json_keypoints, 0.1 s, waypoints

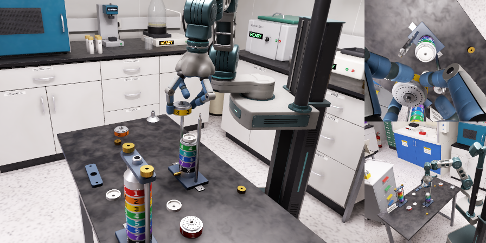R 409 393 252, 4 2 -100, -40 91 0, 47, tips 0 -33 128, 1 0 150, 0 33 127, -71 0 159. Base. Camera 539 1201 573, -11 -90 -42, -99 11 4
{"arm": {"points": [404.6, 390.6, 371.9, 422.9, 362.1, 252.1, 395.8, 423.2, 252.0], "thumb": [0.0, -33.1, 128.4], "index": [0.9, 0.0, 149.6], "middle": [0.0, 32.7, 127.4], "ring": [-71.1, 0.0, 158.6]}, "base": [0.0, 0.0, 0.000]}

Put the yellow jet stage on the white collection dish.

{"arm": {"points": [379.4, 373.5, 311.6, 398.8, 346.1, 191.6, 370.0, 406.4, 191.8], "thumb": [0.0, -33.1, 128.3], "index": [-5.4, 0.0, 145.3], "middle": [0.0, 32.8, 127.3], "ring": [-60.3, 0.0, 159.2]}}
